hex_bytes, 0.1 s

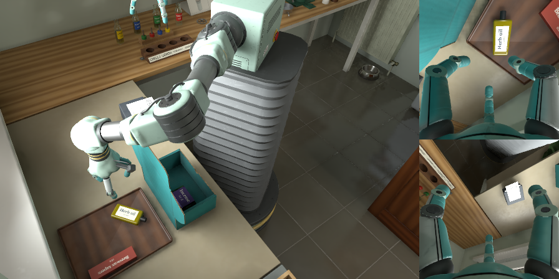R -194 577 1150, 0 100 0, -42 0 -91, 142, tips 0 -82 147, 71 41 147, -71 41 147. L -283 845 557, 4 100 3, 21 2 -98, 77, tips 0 47 147, 40 -23 147, -40 -24 146. Base. Camera 989, 2 75 66, 100 -2 0

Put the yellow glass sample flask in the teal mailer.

8008008008008008000008008008008008008008008008007FE8538CF8007E97F473B800800800800800800800800800800800800
